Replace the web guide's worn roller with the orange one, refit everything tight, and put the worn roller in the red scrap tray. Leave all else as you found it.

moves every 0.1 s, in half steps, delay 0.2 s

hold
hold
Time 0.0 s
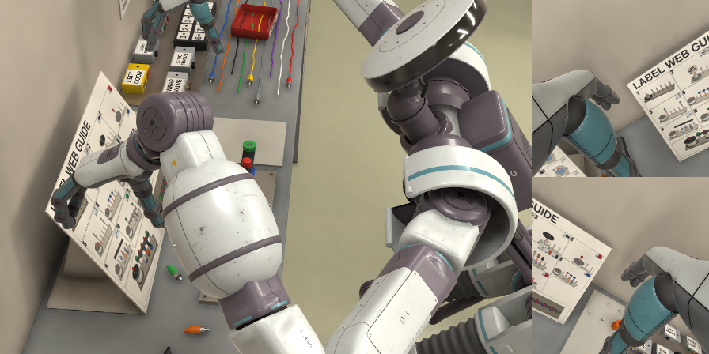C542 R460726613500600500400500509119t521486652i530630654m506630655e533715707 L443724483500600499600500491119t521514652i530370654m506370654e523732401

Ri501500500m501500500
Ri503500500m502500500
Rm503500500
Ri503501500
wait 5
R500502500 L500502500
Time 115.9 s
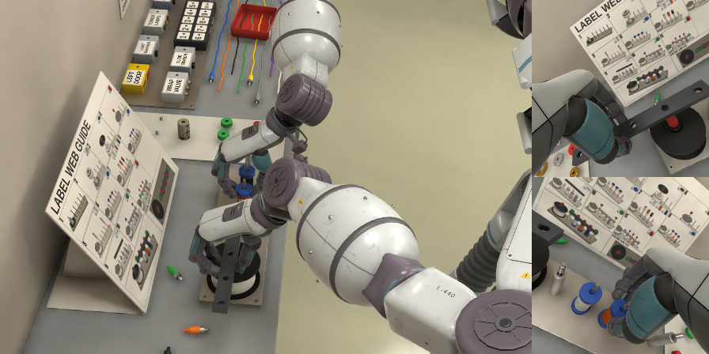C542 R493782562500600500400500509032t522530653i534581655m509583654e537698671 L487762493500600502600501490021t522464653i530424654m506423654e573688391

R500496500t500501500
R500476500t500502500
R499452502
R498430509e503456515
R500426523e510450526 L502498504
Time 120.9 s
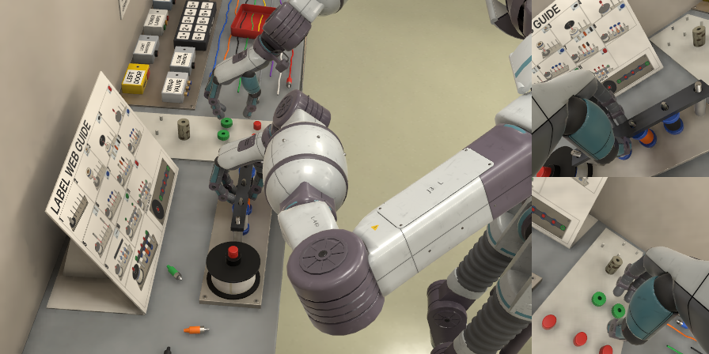C542 R486785634500600500400500509040t522528653i534588655m509589654e584688713 L492777556501600502600499492021t522464653i530424654m506423654e528711438

hold
R486510512 Lt502487497i499509497m500504499
R473524524 Lt500498500i500501500m500501500
R473540524 L500502500t500501500i500499500m500499500
R482546516
R491540508 Lt500500499i500499500m500499500
R496530502 Lt500501500m500499500
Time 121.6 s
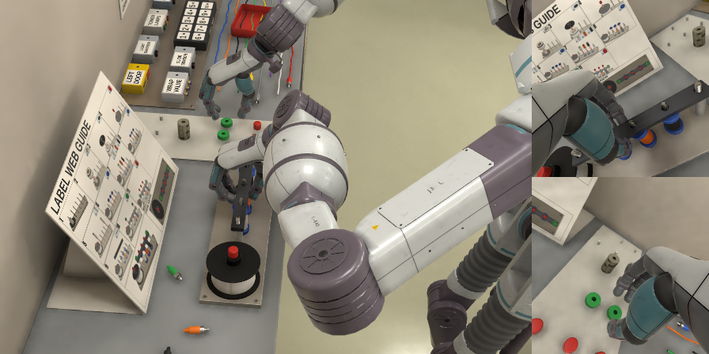C542 R483789637500600500400500509040t522528653i534588655m509589654e583689712 L492777556501600502600500492023t522466653i530422655m506422654e528711438

R500514500 Lt500504500i500496500m500496500
Lt500508500i500490500m500491500
Lt500508500i500489500m500490500
Lt500505500
R500502500t499501500i500498500 L500500500t500501500i500497500
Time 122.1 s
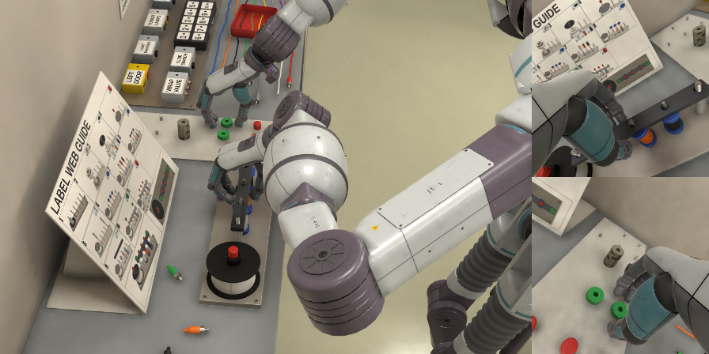C542 R482796638500600500400500509040t522528653i534588655m509589654e582692711 L492778556501600502600499492033t522470653i530417654m506417654e528711438

Rt499505500i500494500m500496501
hold
Rt500505500i500494500m500495500
Rt500504500i500494500m500494500
R500500500t500504500i500494500m500494500
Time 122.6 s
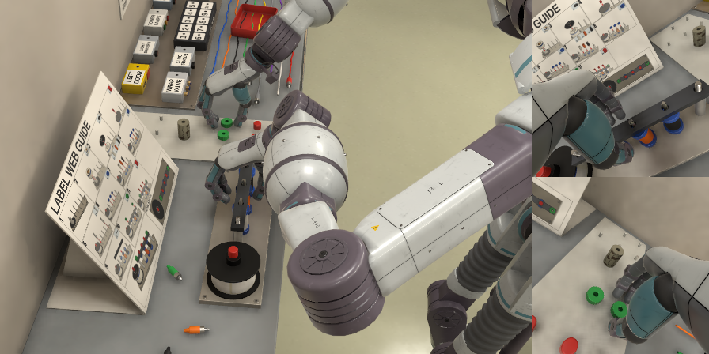C542 R482796638500600500400500509033t521531653i534583655m509586655e582692711 L492778556501600502600499492044t521474653i530410655m506410654e528711438

Rt500505500i500494500m500495500
Rt500505500i500494500m500494500
Rt500500499i499499500m500494500
Rt501504499i499496499m500498499
Rt501514496i499493497m500496497
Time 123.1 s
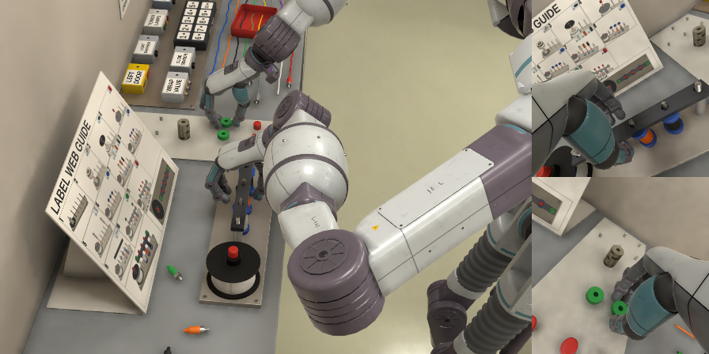C542 R482796638500600500400500509022t521535654i534576655m509578655e582692711 L492778556501600502600499492044t521474653i530410655m506410654e528711438

Rt502521495i499490497m500494496
Rt502519495
R500496500
R500490500m499493497e499490502 L500498500
R500472500e502482504 L500480500
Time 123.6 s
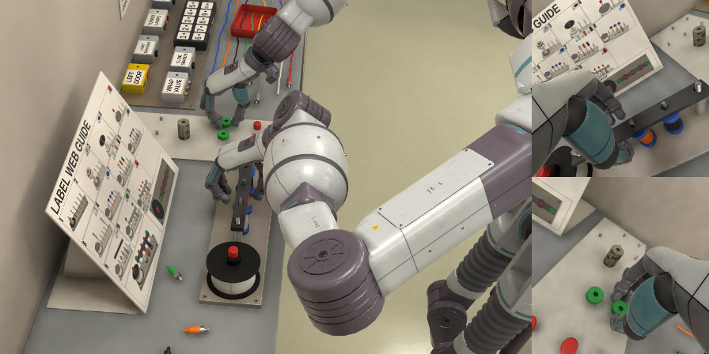C542 R482796638500600500400500509019t521537653i535575655m509577654e582692711 L492778556501600502600499492044t521474653i530410655m506410654e528711438

R500452500e508476506 L501458498
R500430497e514470508 L501440493
R505420491e514468508 L504438482
R509418479e508470506 L504450457
R512422466t502518495i498490496m500492497e498472503 L502458433
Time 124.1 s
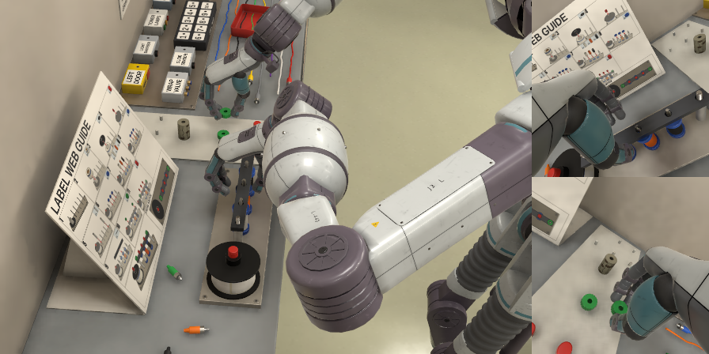C542 R481787638500600500400500509019t521537653i535575655m508577654e584688713 L492770556500600502600500492044t521474653i530410655m506410654e527707437

R515432443t502520494i497488496m500491497 L501464412
R522448423t503523493m500490496 L502468397
R526466406t503524493i497487496 L500468390e580458405
R531484400 L502470392e585456409
R532494395 L502472392e591458414
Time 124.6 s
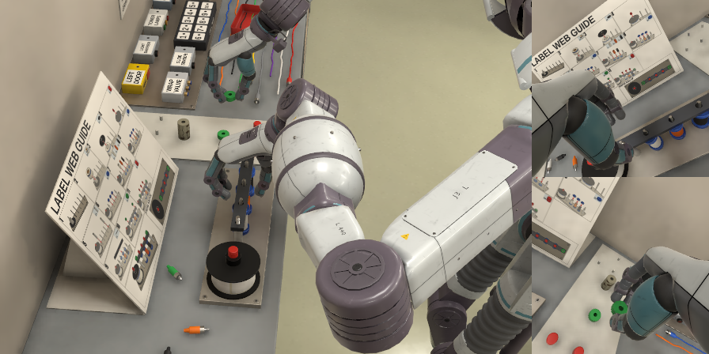C542 R485768627499600500400499509018t521537653i534575655m509577654e582682712 L493759538500600502600500492044t521474653i530410655m506410654e538699420

R532502395 L502478392e595466419
R528500400 L499476392e598464427
R528502407 L499482392
R522508433 L497482391
R515522461 L497486391498500499500
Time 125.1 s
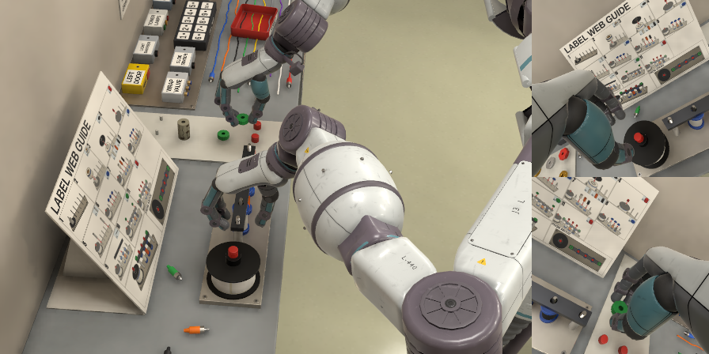C542 R493766601500600499400500509018t521537653i534575655m509577654e565684702 L494753510501600502600500492044t521474653i530410655m506410654e561689398

R506518487 L496486392497500500500
R500508497 L495488394
L496490392
L496490395499500502500
L498492412
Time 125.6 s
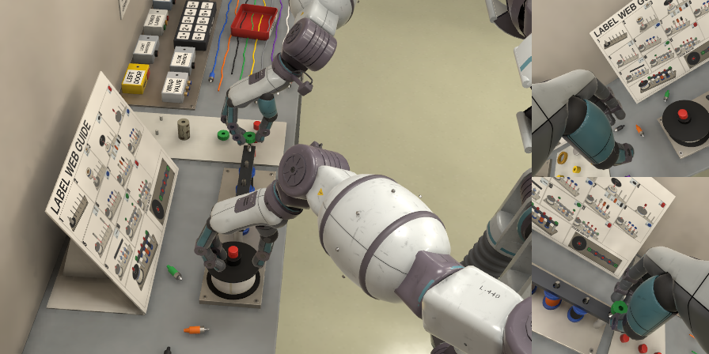C542 R496769591500600499400500509018t521537653i534575655m509577654e558688697 L493749482500600501600500492044t521474653i530410655m506410654e587682386

L498494435
L497496465
hold
hold
hold
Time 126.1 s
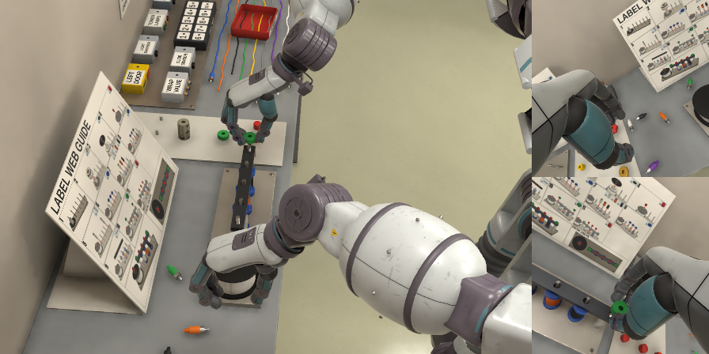C542 R496769591500600499400500509018t521537653i534575655m509577654e558688697 L492747462500600501600500492044t521474653i530410655m506410654e603678381

hold
R501502498
R501506498
R500508500
R499508502e496498499
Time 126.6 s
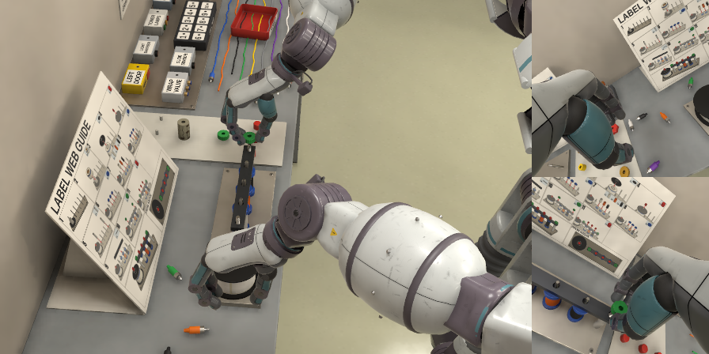C542 R496769591500600499400500509018t521537653i534575655m509577654e558688697 L492747462500600500600500492044t521474653i530410655m506410654e602678381

R500508500e496496499
R502510501
R500508500
R500512500
R500512500
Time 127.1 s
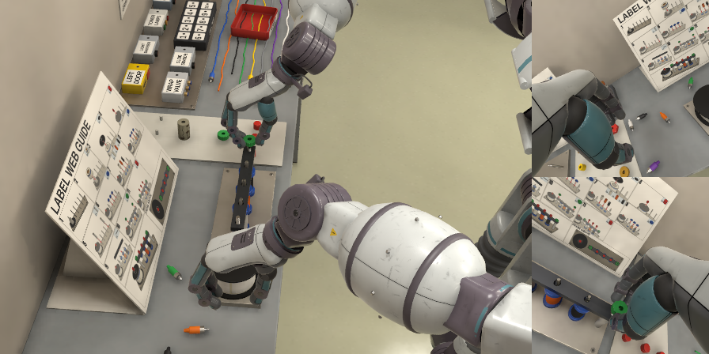C542 R496771591500600499400500509018t521537653i534575655m509577654e558688696 L492747463500600500600500492044t521474653i530410655m506410654e602678381

R500510500
hold
hold
hold
Rt503519494i498489496m499492497
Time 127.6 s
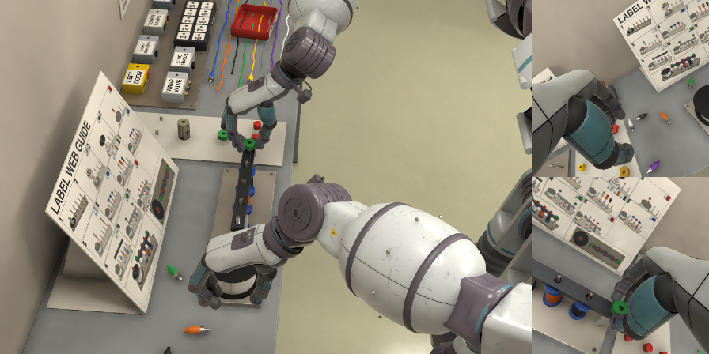C542 R496774591500600499400500509018t521537653i534575655m509577654e558690696 L492747463500600500600500492044t521474653i530410655m506410654e602678381

Rt501507498i499496499m500497499
Rt500499500i500501500m501500500
Rm500501500
Ri500501500
Rt500499500m500501500
Rt500498500i500502500m500502500
R500502500t500494499i499507499m500507499
Rt501492500i499513499m500511499
Rt501494500i500509499m500508500
Rt500498500i500504500m500503500
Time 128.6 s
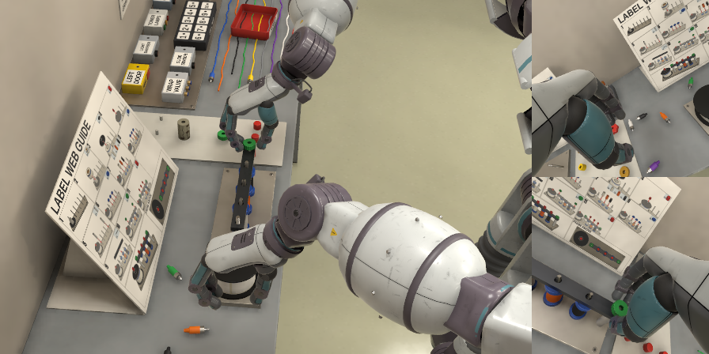C542 R496774591500600499400500509030t521532653i533582655m509583654e558690696 L492747463500600500600500492044t521474653i530410655m506410654e602678381

hold
R503500500i500499500m500499500
R521500499
R540502501
R533502526
R510504551e544488535
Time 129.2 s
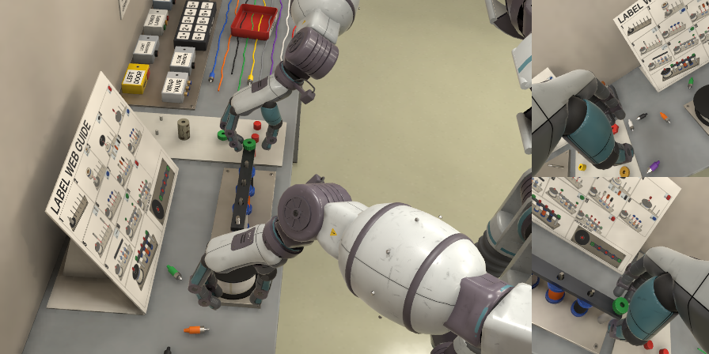C542 R499774591500600499400500509040t521528653i534588654m509589654e558690696 L492747462500600500600500492044t521474653i530410655m506410654e602678381

R472504549i498491499m500495499e524482519
R434502522i498488499m500499500e488486493 L503498502
R434500481i500496499
R461500449i501500500
R487498433i500502500
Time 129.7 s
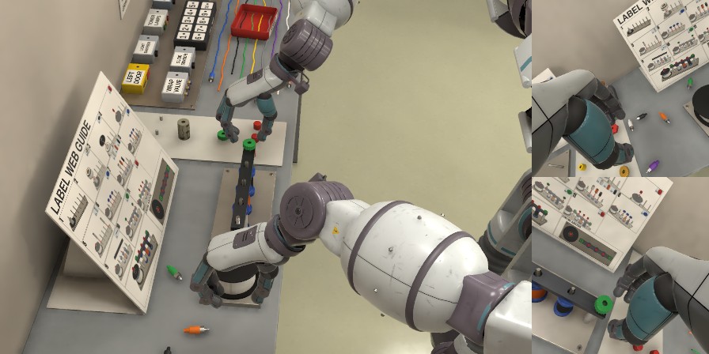C542 R493774598500600499400500509038t521528653i533586654m509588654e563688700 L493747463500600500600500492044t521474653i530410655m506410654e602678381

R501498432t509504501e450510453
R534498440t517511501e466510465
R566500465t513515500e492510491
R565504511t503504499e525506523
R539500554t498500500e549496544
